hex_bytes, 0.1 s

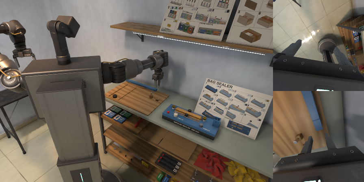R 184 770 1373, -1 100 0, 67 1 74, 41. L -828 506 1222, 0 100 0, 98 0 19, 110. Base. Camera 864, 0 52 86, 100 1 0

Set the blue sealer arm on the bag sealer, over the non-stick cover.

83B8238068077FE7B4A15800800800800800800000800800800
